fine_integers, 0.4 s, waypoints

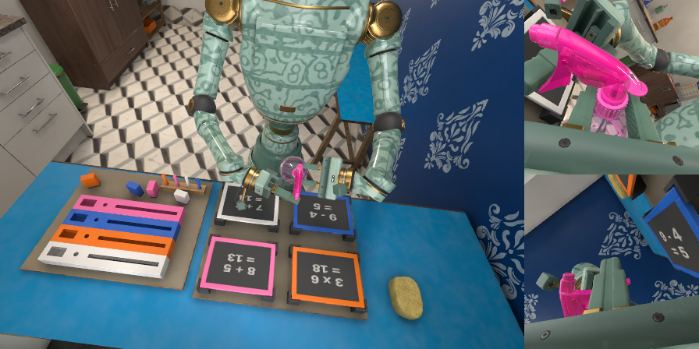R 538 36 146, 33 94 -13, -37 0 -93, 0. L 474 31 189, -27 -92 -28, -72 0 69, 31. Base. Camera 912 -63 724, -62 0 -79, -9 99 7
53846,3623,14588,-16022,5749,136,0,47399,3078,18948,16118,-9371,3397,3126,0,0,0

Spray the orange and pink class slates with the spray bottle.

54548,-4975,14168,-15535,7017,-1055,0,47336,-4418,18934,15228,-10606,2406,2142,13,7,1
